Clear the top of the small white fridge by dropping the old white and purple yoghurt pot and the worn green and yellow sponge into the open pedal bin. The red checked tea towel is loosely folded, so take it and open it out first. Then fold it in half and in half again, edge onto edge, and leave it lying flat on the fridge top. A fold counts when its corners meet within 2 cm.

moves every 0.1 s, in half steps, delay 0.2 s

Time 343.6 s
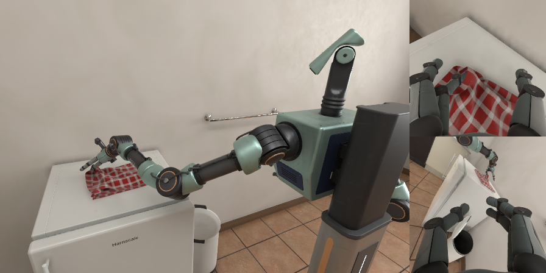C520 R586620481402512487483430569030t500476645i512523647m488523646e689624425 L377621484432561541542487590108t500579643i512430647m488480647e478598412

L490502510497498504500
L490504510
L490506510497500504500
L493508508495498503500
L498504505
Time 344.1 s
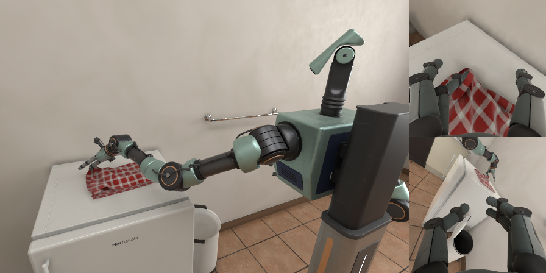C520 R586620482402512487482430569030t500476645i512523647m488523646e689624425 L373623487430560538540489591107t500579643i512430647m488480647e479597420

hold
hold
hold
L501502497
L500506496499500503500
L501506493
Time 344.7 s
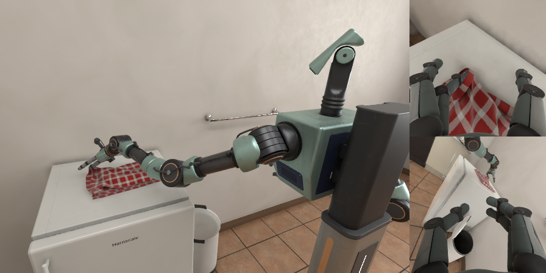C520 R586620482402512487482430569030t500476645i512523647m488523646e689624425 L372624488429560536540492591107t500579643i512430647m488480647e479596422

L500502491498502501500
L494496485498502501500
L491494480499504503500
L489496474499504503500
L489494472498504501500
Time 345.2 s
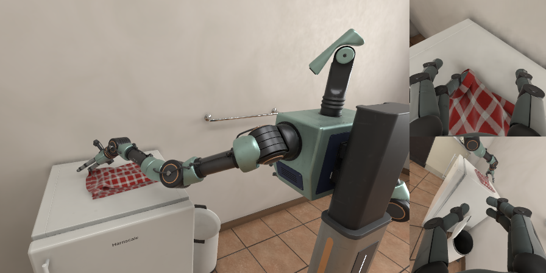C520 R586620482402512487482430569030t500476645i512523647m488523646e689624425 L371625486428559536541493591107t500579643i512430647m488480647e479597420

L491488471498506501500
L498480471
L502472470500504500500
L508468468500506500500
L516466466500508500500
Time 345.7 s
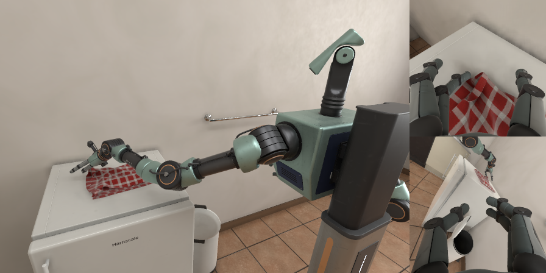C520 R586620482402512487482430569030t500476645i512523647m488523646e689624425 L368623479429559539545495589107t500579643i512430647m488480647e477595413

L523470463500508500500
L530470459500510500500
L534472461500510500500
L525480475
hold
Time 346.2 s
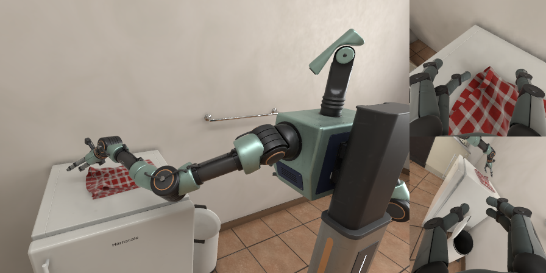C520 R586620482402512487482430569030t500476645i512523647m488523646e689624425 L373616469432559544551495586107t500579643i512430647m488480647e475591393

hold
hold
hold
L504496498
Lm500484500
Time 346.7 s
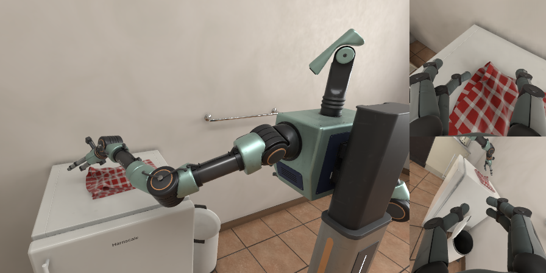C520 R586620482402512487482430569030t500476645i512523647m488523646e689624425 L375615467433559545552495585107t500579643i512430647m488480647e475590391

Lm500476503
Lm500476502
Lm500476500
Lm500478498
Lm500481498
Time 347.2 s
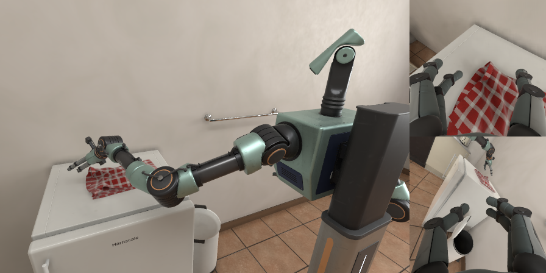C520 R586620482402512487482430569030t500476645i512523647m488523646e689624425 L375615467433559545552495585119t500579643i512430647m488457649e475589391

Lm500486498
Lm500490499
Lm500492499
hold
hold
